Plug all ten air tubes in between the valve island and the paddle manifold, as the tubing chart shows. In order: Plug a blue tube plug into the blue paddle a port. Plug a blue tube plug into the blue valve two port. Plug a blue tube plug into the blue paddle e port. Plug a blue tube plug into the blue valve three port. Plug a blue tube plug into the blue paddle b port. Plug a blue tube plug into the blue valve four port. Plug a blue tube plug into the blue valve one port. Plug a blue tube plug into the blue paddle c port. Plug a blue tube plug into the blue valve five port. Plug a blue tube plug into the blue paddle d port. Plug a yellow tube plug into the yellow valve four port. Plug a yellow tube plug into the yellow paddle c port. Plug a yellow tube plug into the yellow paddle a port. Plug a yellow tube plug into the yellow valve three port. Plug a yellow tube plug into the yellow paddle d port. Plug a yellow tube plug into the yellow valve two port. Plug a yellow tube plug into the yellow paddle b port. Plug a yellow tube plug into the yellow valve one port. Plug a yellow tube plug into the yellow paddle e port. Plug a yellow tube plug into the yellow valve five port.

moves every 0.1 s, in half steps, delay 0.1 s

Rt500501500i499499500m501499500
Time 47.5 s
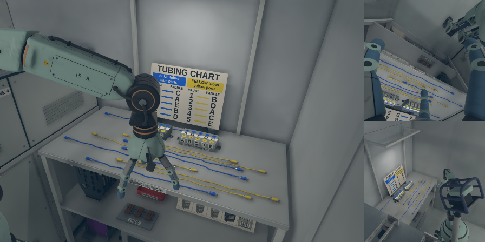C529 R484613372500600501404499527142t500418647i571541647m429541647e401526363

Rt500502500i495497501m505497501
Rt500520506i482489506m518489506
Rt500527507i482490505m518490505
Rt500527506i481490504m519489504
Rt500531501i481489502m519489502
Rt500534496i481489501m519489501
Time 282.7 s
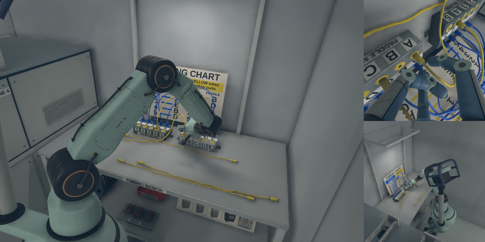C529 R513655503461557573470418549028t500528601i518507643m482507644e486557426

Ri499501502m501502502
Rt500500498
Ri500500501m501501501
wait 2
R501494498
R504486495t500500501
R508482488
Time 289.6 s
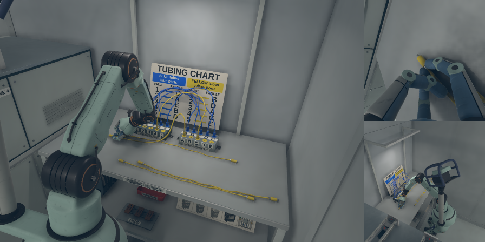C529 R421670512426565519563576484017t500528601i509505644m490505645e452560450

hold
Rt500500501i486497491m514498492
Ri485499492m514500493
hold
Rt500500498
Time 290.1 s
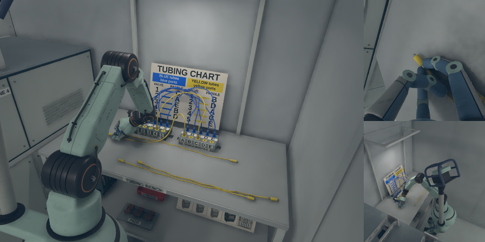C529 R421670512426565519563576484015t500528601i509500643m490500643e452560450

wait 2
R500476500
R504450499503498499500
R511420497510488488500
R519398493520474475500
R526382491530464457500
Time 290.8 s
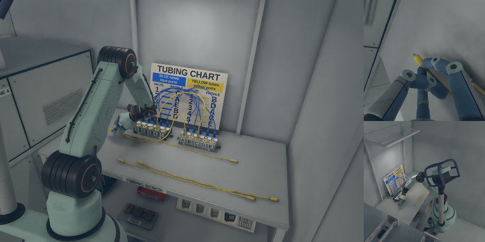C529 R422660511428567519566575489015t500528600i509500643m490500643e451553445

R535376490537460442500
R540380487540460433500
R545384489539458428500
R553384491533454428500
R561384494519450431500
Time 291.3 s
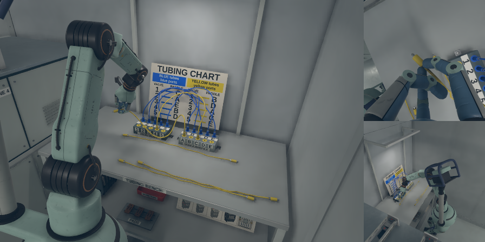C529 R433629508463589525589526537014t500528600i508500643m491500643e441532418

R570388498502452432500
R580392504485458433500
R591404509476472434500
R602418515477484438500
R613446520482496449500
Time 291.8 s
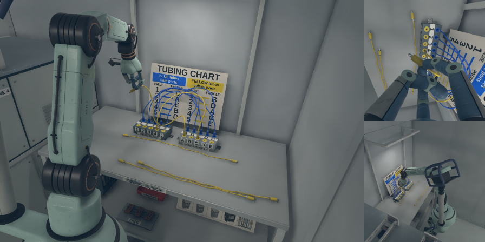C529 R454599508512597519566477572013t500528600i507501642m492500643e437528410

R614480523487504460500
R569546521493504477500
R512602521
R474628517501500496500
R462630513506502495500
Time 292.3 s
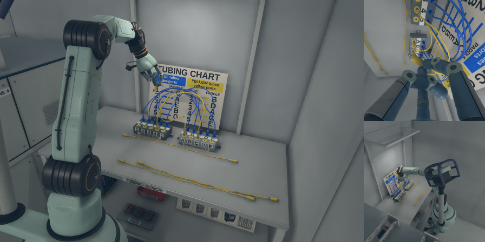C529 R475603513540591510558467575013t500528600i507501642m492500643e439534422

R466610508518512489500
R475586507531522480500
R482566505536526478500
R488554505536526478500
R492550506538526478500
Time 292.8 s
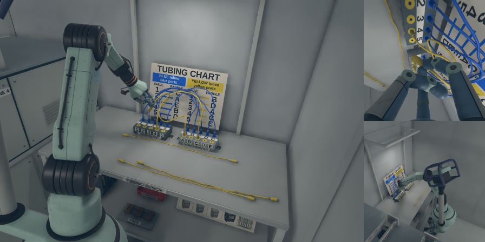C529 R468631516556580522561443554013t500528600i507501642m492500643e434537429

R492552506538526478500
R493560508536526478500
R496566511533524481500
R500558515523514488500
R503542511510506495500
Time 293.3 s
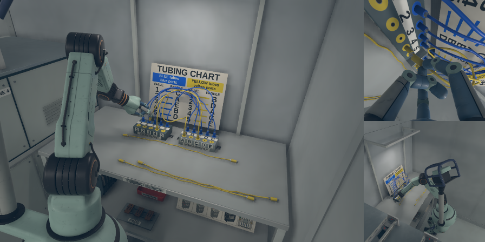C529 R467645518574560528557420520013t500528600i507501642m492500643e430546440

R503522505
hold
hold
R500500500
hold
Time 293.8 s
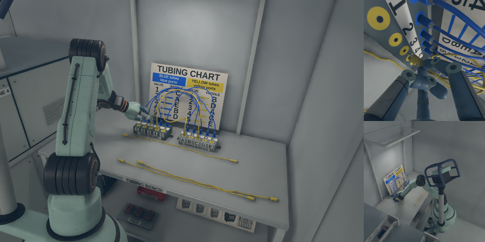C529 R468651520577557529555418515013t500528600i507501642m492500643e429550444

hold
R501502503494500498500
R501504503489500496500
R501506503487500496500
R501504503489500496500
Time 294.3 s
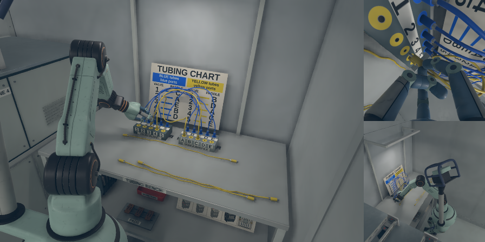C529 R468651520578558526554418520013t500528600i507501642m492500643e429551445

R501502503492500498500
hold
hold
hold
R501504498
R501506498
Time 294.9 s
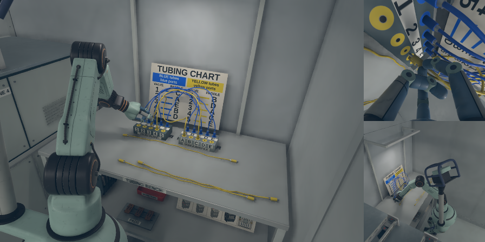C529 R468652521578557523553418523013t500528600i507501642m492500643e428553447

R500508500
R500510500
R500512500
R498510499
R494506498
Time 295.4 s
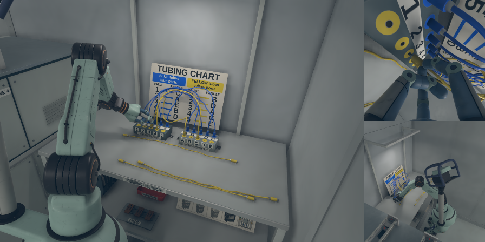C529 R468655520579557523553418523013t500528600i507501643m491501643e428554448

R489502496
R487500496
R489500496
hold
R498500499
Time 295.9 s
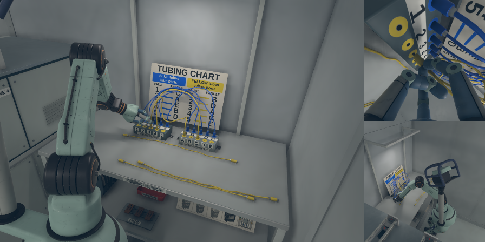C529 R466655519579557523553418523013t500528600i507502643m491501643e427554448

hold
hold
hold
hold
hold
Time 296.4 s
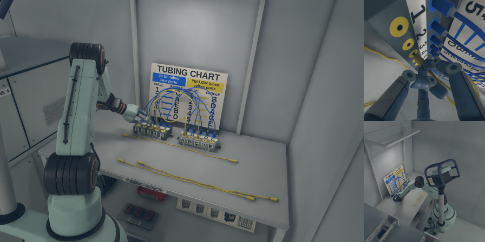C529 R466655519579557523553418523013t500528600i507502643m491501643e427554448

hold
hold
hold
hold
R500502500
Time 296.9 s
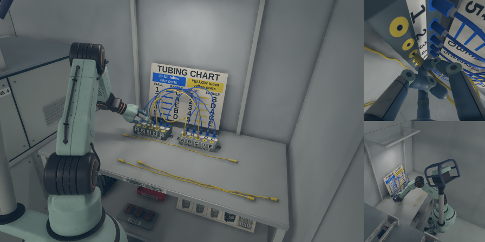C529 R466655519579557523553418523013t500528600i507502643m491501643e427554448

R498506499
R498510499
R498514499
R498518499498500499500
R498522499
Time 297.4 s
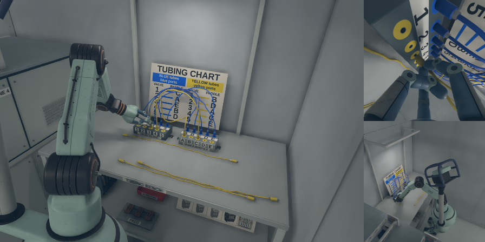C529 R465656519579557523552418523015t500528600i507505643m491504644e427555448

R498520499i487492491m514495492
R500518500t500500501
hold
R502510501499500502500t500500502
R504500501i487490491m514492492
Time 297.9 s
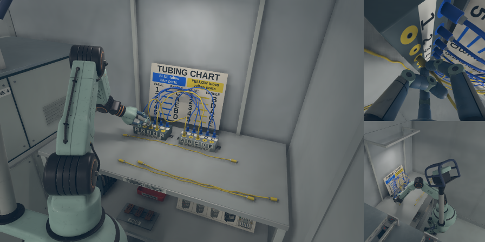C529 R465658519579556523552418523017t500528601i507507644m491506644e426556450

R506488502
R504488501
hold
hold
hold
Rt500500499i507504500m493504500
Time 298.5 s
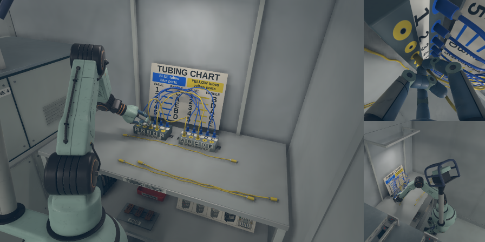C529 R466656519579557523552418524013t500528602i507500642m491499643e427555449

hold
Ri507505499m493505499
Rt500500501i510506502m491507501
Ri506506503m495506503
Ri503505504m498505504
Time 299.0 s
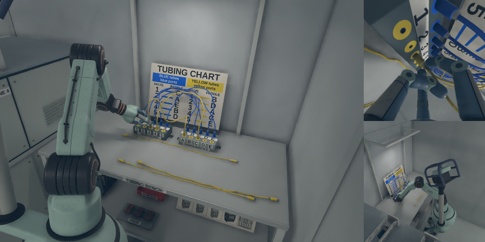C529 R465656519579557523552418524023t500528601i514505642m484504642e427555448

Rt500500498m501503503
Ri499501502
Ri499500501
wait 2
R498494499t500500501
R496486499
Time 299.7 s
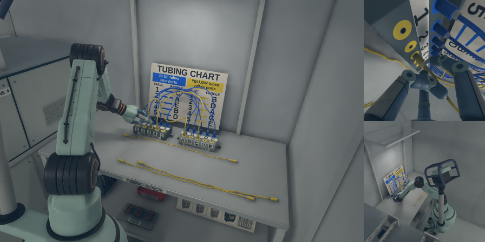C529 R465656519579557523552418524029t500528600i517509646m483509646e427554448

R487482494t500500502
R476482490
R462482486
R455484484
R446484479
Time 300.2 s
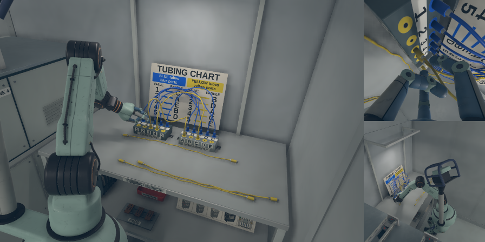C529 R460651517579557523552418524029t500528602i517509646m483509646e424552445

R446482473498500499500
R460482452492496498500
R486482429485490495500
R530490417469484492500
R568500416453478490500
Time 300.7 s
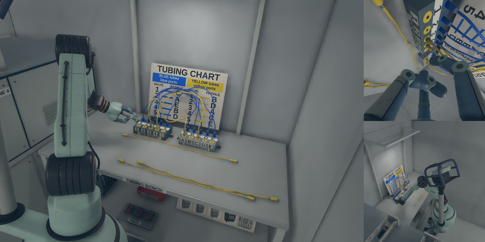C529 R449646506579557523550419530029t500528602i517509646m483509646e420545438

R589508421443474489500
R594510426438472489500
R593510428436470491500
R595508429433468492500
R595508431431466493500
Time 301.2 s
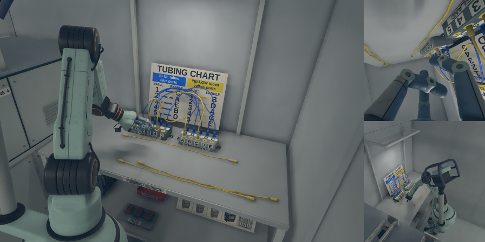C529 R472648484580559514528444578029t500528602i517509646m483509646e431538430

R595510431430464495500
R593508430430464497500
R595508431429464501500
R595510431430464503500
R595510429431464506500
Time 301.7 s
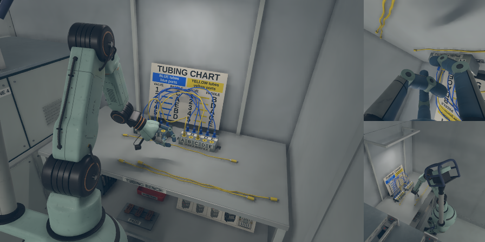C529 R499650465579561501494506600029t500528602i517509646m483509646e442535424

R594508433435466507500
R595508431437466508500
R595510431439468508500
R597508430443470509500
R597508430448472511500
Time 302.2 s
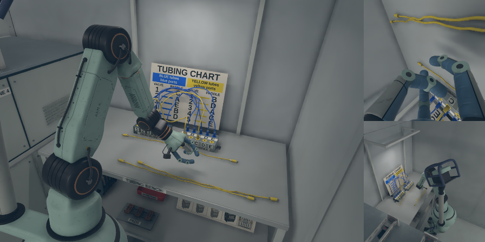C529 R525653445576564488461559571029t500528602i517509646m483509646e454536421

R597510431452476512500
R592512434459480510500
R588514437466484508500
R577516448473490506500
R563520459482496505500
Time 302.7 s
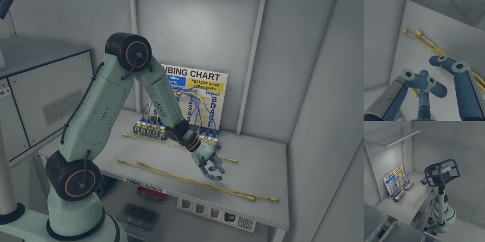C529 R553657425572565476441576529029t500528602i517509646m483509646e471541418

R544524472491498501500
R528526484
R513516493
hold
hold
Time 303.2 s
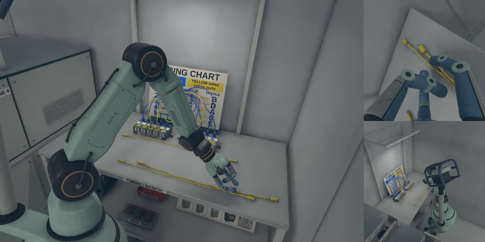C529 R562662419571565473440576523029t500528602i517509646m483509646e478546418

hold
R514502496
R528506490
R536510486
R539510483498500499500
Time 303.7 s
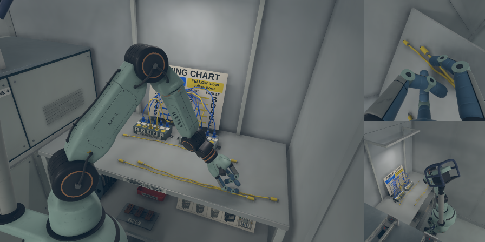C529 R565663418572565473440576523029t500528602i517509646m483509646e480547418

R538512485
R533514487
R524518491
R513518491
R501512482
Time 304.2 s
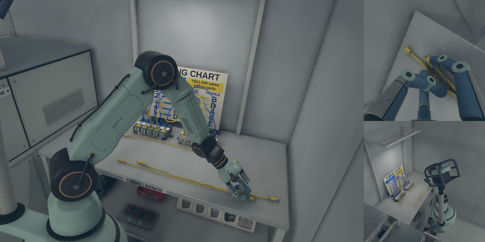C529 R574667414571564473440577523029t500528602i517509646m483509646e487552417

R490504470
R486500464
R487500469m501501500
R488500492
R490500512
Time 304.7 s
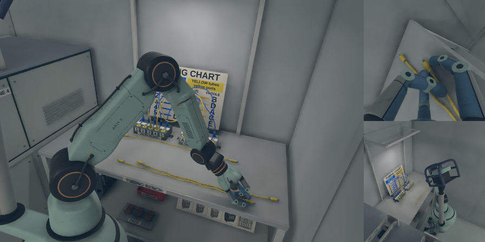C529 R572668407572564473440577523029t500528602i517509646m483509646e488551414

R494500513
hold
hold
hold
R506504508500516500500
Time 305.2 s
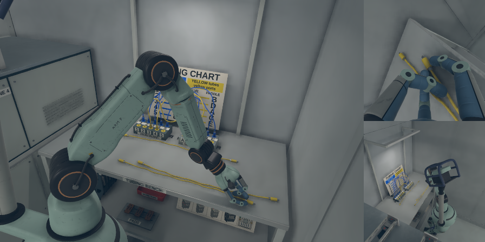C529 R571668409572564473440577523029t500528602i517509646m484510646e487551415

R509508513500530500500
R505512510499522502500
R501514504
R501510498
R501508498
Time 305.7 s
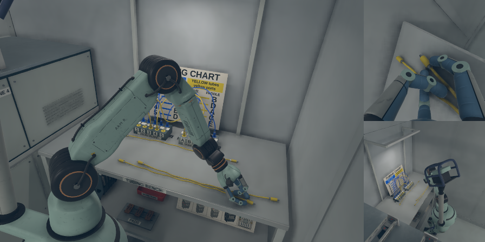C529 R572670410567565463443576531028t500528602i517509646m484509646e489555419

R501506498500500500500
Ri500503501
Ri499504501
Ri499506502
Ri500507502
Ri497503501m506498500
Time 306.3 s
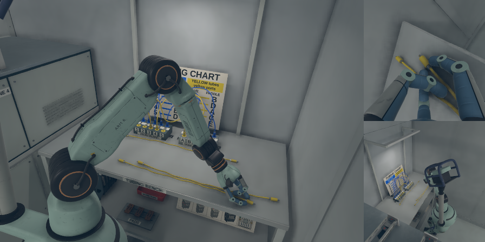C529 R571671410567565463443576531027t500528602i516508647m483508646e489555419

Ri490499500
Ri490500500m506498500
Ri490500500
Ri489500499m505501500
Ri489500497m508502499
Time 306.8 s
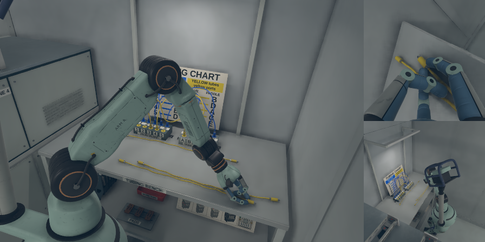C529 R571671410567565463443576531020t500528602i510506648m487505647e489555419

Ri491500496m512502499
Ri496503497m515503497
Ri501505498m518503494
Ri505507499m516503492
Rt500500498i504506499m512505494
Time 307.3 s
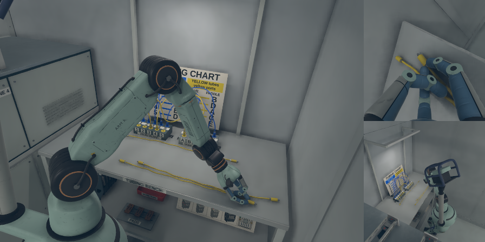C529 R572671410567564463444576531019t500528602i513507647m493506647e489555419

hold
Ri494498500m492499502
Ri491497501m486497503
Rm498491496
Rt500500501i483492491m513488490
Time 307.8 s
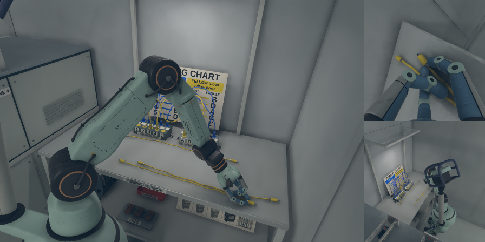C529 R572671410567565463443576531019t500528600i510505648m488503646e489555419

Rm517493490
Rt500500502m518498490
Rm521503489
Ri488498493
Rt500500498i487497492
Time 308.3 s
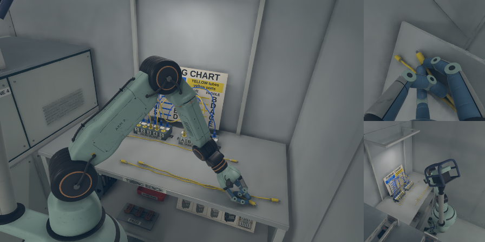C529 R572671410567565463443576531014t500528603i509502646m492499643e489555419

Rm518500489
Ri485496491
hold
hold
hold
R499480504
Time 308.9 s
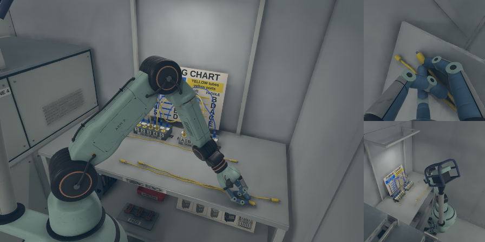C529 R572671410567565463443576531014t500528600i510502645m493499643e489555419

R495458511
R482446532504506501500
R472446558509510505500
R460454582523512513500
R454466595537514522500
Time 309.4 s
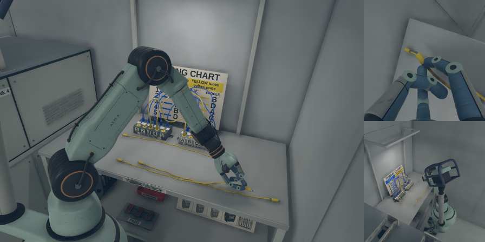C529 R567660420563568463443573538014t500528600i510502645m493499643e481549419

R455474593549514526500
R456478587557514526500
R459478584556514523500
R463478581549514524500
R464480577542516532500
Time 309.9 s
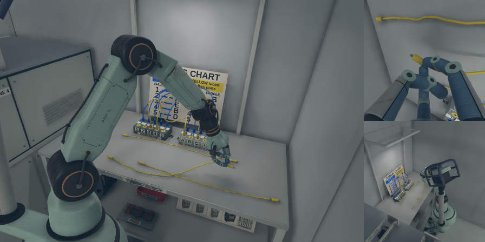C529 R552653447540592496439530573013t500528600i510499644m494502643e470539415

R466482575538516541500
R466482577537512555500
R465484579543506566500
R467486580550500568500
R468488578557496566500
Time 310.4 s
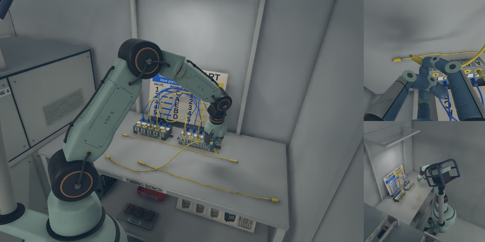C529 R541648469492595530446471579013t500528600i510499644m495502642e479545415

R471492581563492559500
R480500584567492548500
R492512579555496532500
R504520568540498519500
R509522553524500510500
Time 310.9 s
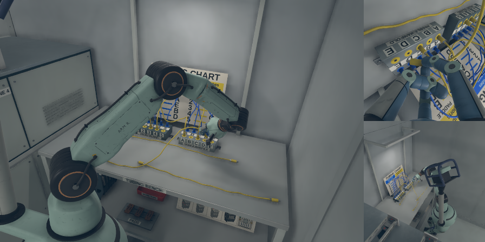C529 R536647490459563566462423551013t500528600i510497644m497504642e493559418

R510520536
R505512518
hold
R500502500
hold
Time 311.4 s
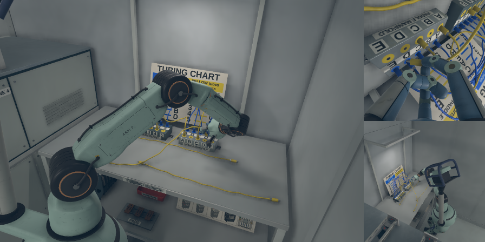C529 R537650497458557570465418545013t500528600i510497644m497504642e498567421

hold
hold
R498502499494500513500
R496506499487500527500
R496510501486500533500
R496508501487500529500
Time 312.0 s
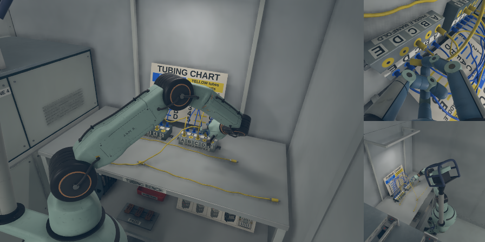C529 R536651497452556568473417549013t500528600i510497644m497504642e500570422

R496504499492500519500
R498502499
hold
hold
hold
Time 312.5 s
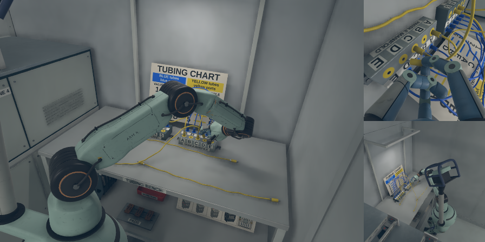C529 R535652496444552564485417554013t500528600i510497644m497504642e503576423

hold
R502500501
R502504501
R500510500
R500512500
R501510498
R506506495
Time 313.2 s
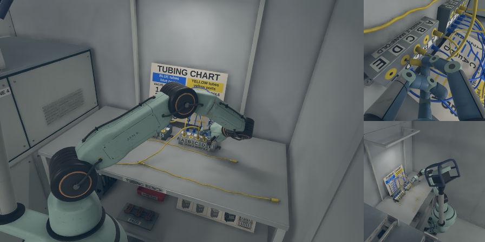C529 R536653497444552564485417554013t500528600i510497644m497504642e503577423

R513502493501500503500
R517498493
R517498493
R510500495
hold
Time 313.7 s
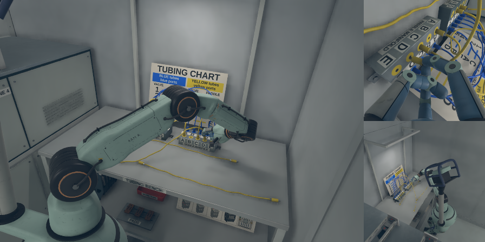C529 R538654495443551565486417554014t500528600i511498645m498505642e505579422

hold
hold
hold
hold
hold
